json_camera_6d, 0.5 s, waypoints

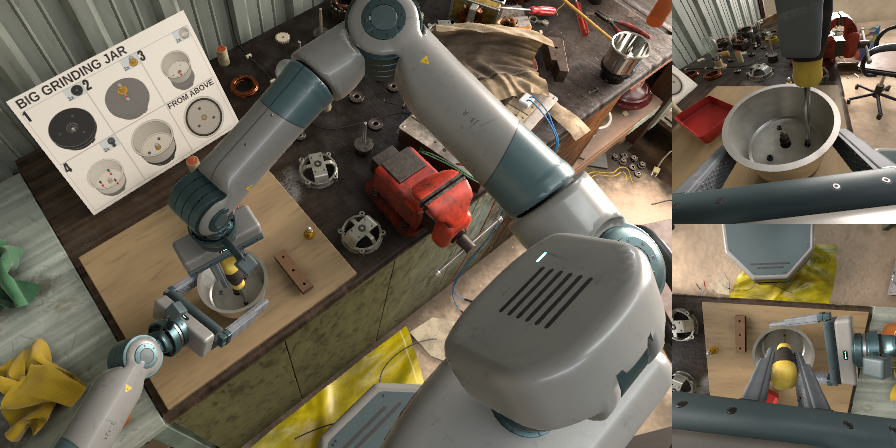R -184 91 947, -1 46 89, -84 47 -26, 29. L -202 130 1081, 52 -37 77, 80 53 -28, 122. Base. Camera 1080, 0 -48 -88
{"right": {"position": [-0.184, 0.091, 0.947], "rotation": [0.539, 0.750, -0.384, -0.842, 0.474, -0.256], "gripper": 0.029}, "left": {"position": [-0.202, 0.130, 1.081], "rotation": [0.301, -0.762, -0.573, 0.799, 0.530, -0.285], "gripper": 0.122}, "base": [0.000, 0.000, 0.000]}

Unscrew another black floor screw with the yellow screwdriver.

{"right": {"position": [-0.183, 0.093, 0.950], "rotation": [0.957, -0.245, 0.157, 0.291, 0.840, -0.459], "gripper": 0.000}, "left": {"position": [-0.202, 0.130, 1.081], "rotation": [0.301, -0.762, -0.573, 0.798, 0.530, -0.286], "gripper": 0.112}, "base": [0.000, 0.000, 0.000]}
